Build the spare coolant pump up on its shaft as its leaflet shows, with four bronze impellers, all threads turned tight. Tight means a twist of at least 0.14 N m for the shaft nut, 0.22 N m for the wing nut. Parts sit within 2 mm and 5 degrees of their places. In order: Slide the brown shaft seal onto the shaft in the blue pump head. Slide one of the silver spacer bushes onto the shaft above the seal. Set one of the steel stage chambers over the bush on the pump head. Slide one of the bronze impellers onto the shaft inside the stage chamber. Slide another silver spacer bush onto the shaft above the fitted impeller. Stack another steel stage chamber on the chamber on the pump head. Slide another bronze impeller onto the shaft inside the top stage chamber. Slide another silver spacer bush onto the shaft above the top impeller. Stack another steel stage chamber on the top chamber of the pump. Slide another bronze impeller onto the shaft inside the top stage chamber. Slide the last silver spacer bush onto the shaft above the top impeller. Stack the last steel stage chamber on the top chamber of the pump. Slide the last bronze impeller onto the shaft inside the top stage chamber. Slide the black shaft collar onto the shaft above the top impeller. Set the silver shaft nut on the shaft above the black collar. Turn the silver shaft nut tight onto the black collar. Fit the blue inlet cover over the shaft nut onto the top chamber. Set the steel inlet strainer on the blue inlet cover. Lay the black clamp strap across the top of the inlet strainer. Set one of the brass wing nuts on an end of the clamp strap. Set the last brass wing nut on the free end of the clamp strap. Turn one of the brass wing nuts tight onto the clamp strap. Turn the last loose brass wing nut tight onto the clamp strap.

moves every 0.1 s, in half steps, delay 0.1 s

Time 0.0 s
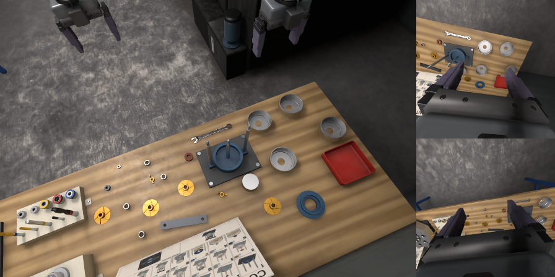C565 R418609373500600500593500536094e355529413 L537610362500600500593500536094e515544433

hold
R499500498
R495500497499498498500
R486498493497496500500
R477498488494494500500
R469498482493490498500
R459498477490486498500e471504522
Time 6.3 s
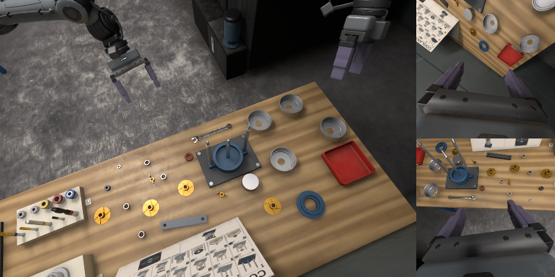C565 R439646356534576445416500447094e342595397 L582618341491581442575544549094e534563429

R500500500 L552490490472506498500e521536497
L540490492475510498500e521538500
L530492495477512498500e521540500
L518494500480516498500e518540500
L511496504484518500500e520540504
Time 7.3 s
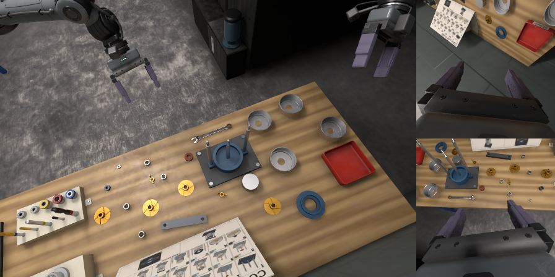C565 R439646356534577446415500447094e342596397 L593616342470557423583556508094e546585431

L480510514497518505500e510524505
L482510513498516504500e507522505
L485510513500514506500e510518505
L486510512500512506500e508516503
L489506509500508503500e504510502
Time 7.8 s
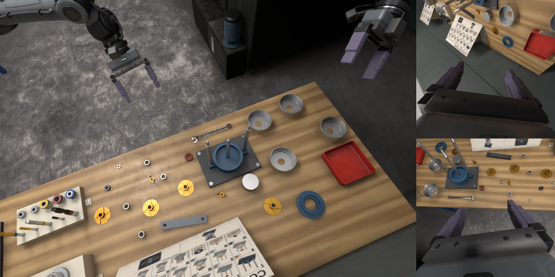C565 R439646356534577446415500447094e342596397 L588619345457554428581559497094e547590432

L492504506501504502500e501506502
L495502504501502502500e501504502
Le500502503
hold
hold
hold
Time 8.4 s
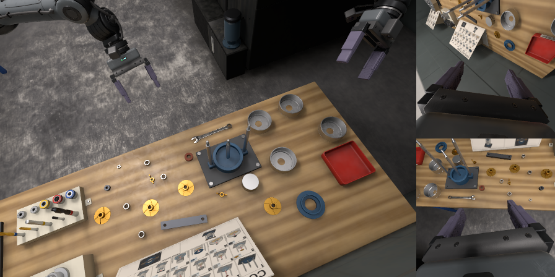C565 R439646356534576445416500447094e342596396 L587620347454554429580560494094e548592432

hold
L502500499500502497500
L506500500501504492500
L511498501500506484500e500500500
L517496501502510477500e500502500
L520496502504514471500e501502502
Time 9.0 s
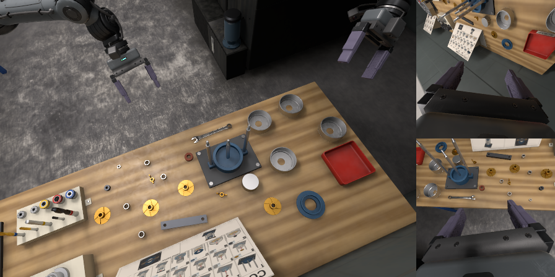C565 R439646356534576446416500447094e342595397 L589619347457560432585551491094e548592432

L523496502506518464500e503500500
L524494500506520458500
L524492500509524453500e500500500
L524492500511528448500e498506501
L524494500514532446500e500506500
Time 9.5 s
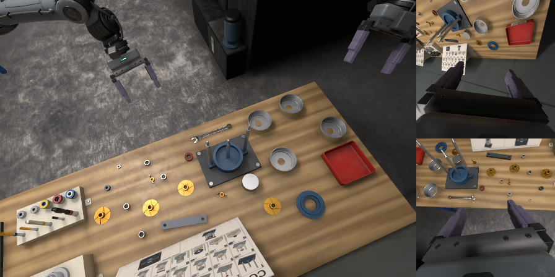C565 R439646356534576445415500447094e342596397 L595618347471578444595518476094e549591433

L523494499517536443500e500506497
L517494499522538442500e499504498
L514498498524540442500e501510502
L513500500527540443500
L508506501531542444500
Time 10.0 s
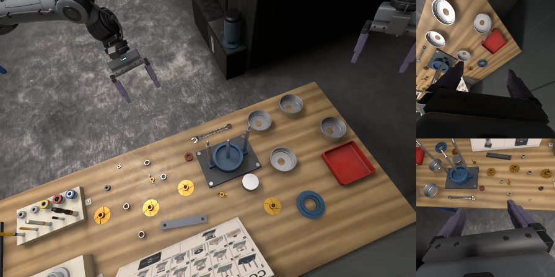C565 R439646356534576445415500447094e342596397 L600617347503595468578478442094e549592433

L506510500534542447500e499508498
L504512502537540450500e503512500
L504516505539538453500e503512503
L505520506539536456500e505510503
L504522507540534461500e500512503
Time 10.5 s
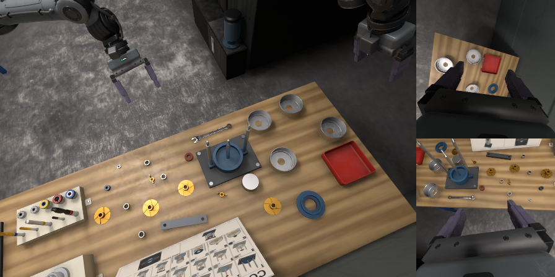C565 R439646356534576445416500447094e342595396 L602620348545589495532479408094e549595433

L503522510538532465500e499512498
L503522510536528469500e503512503
L506520510533524474500e501508502
L505518509529518478500e500506500
L502514509524514482500e500506500
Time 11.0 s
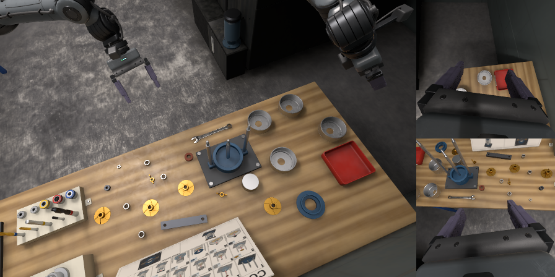C565 R439646356534577446415500447094e342596396 L603626351569572509506507400094e549598434

L502512509518512487500e500502503
L504508505513508491500e500502500
Le502502499
hold
L498500501500500500500
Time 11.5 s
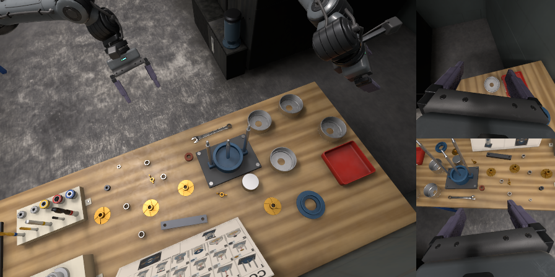C565 R439646356534576445416500447094e342596396 L604628352574566512500517401094e549599434

hold
hold
L502498499
L506498495497504500500
L517496489495510497500
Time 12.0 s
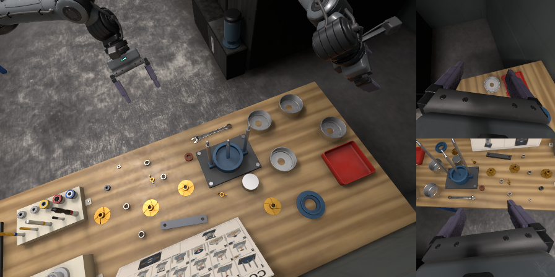C565 R439646356534576445415500447094e342596397 L604628351575566510499516401094e550599434

L528494484490518495500
L536492474488528495500
L539490469484536493500e547514536
L535486467482542492500e559512544
L525488474484550493500e565516558
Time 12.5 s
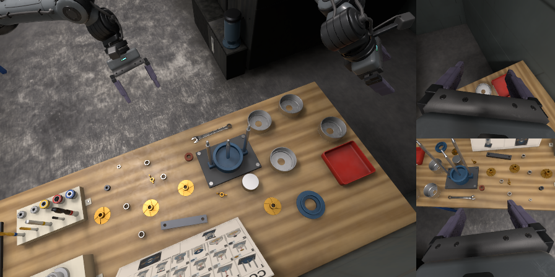C565 R439646356534576446416500447094e342596397 L613625344577560481472505404094e561603443

L510494481488556495500e567518566
L491502492492560497500e566516575
L470514508499564498500e565514582
L450528527504564502500e560510586
L437542546510560505500e554506588
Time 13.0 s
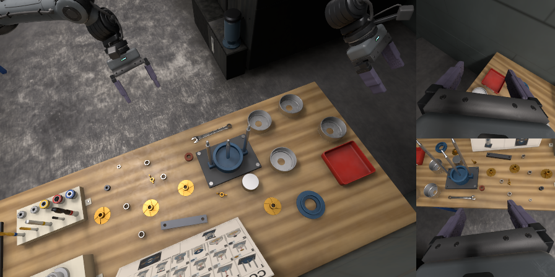C565 R439646356534577446416500446094e342596397 L608627345555557439425502434094e578607463

L428552564515556508500e545500583
L425556575519552510500e538494578
L428556582522544510500e531492571
L438552582522536510500e522492557
L450544574519528510500e516492547
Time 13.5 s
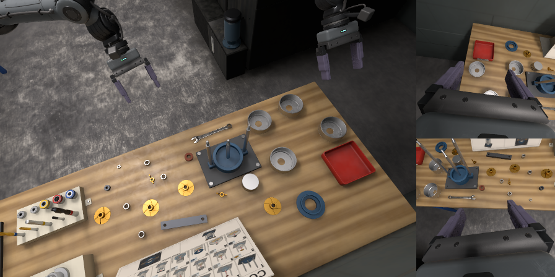C565 R439646357534577446416500446094e342596397 L591640363523569432404503471094e587606481

L464532557515520508500
L479518534510512505500
L492506512
hold
L500500500
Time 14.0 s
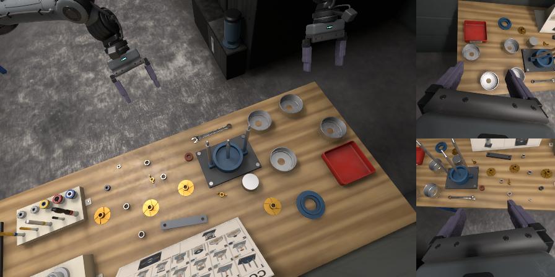C565 R439646356534576446415500447094e342596397 L584646373511576436401500484094e589605489

hold
R500500500500500500460 L499500498500500500460
R502506499500496500460 L493506495500502500460
R505516496502490499460 L484514490500504500460
R506532495503482500500 L464528483500506500500
R511544491500474500500 L447540475500508500500
